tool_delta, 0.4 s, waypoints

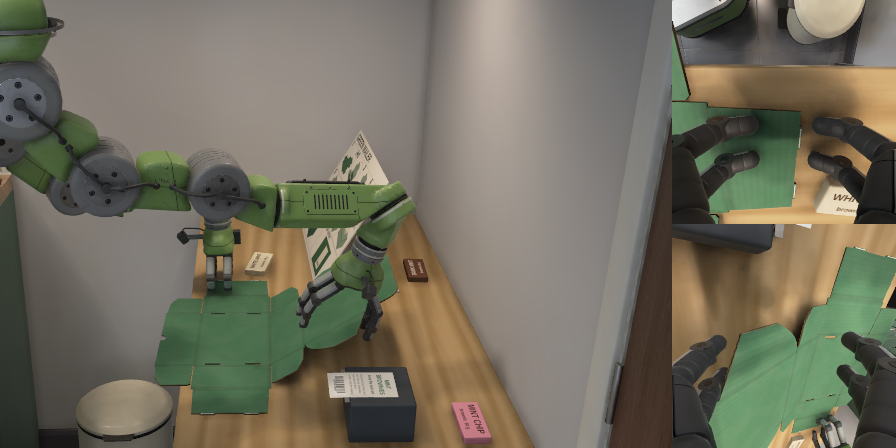R 29 749 1388, -33 94 7, -92 -31 -24, 110, tips 18 -63 147, 18 63 146, -18 63 146, -18 -63 146. L -227 860 1758, 3 100 6, -9 -6 99, 45, tips 18 31 131, 18 -30 129, -18 -30 130, -18 31 131. Base. Camera 861, 2 37 93, 100 -4 0

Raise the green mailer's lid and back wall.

R490558488504499502501t500500500i500500500m500500500r500501501 L502498510499500499509t500500500i500491506m500495504r500500500 B500500500
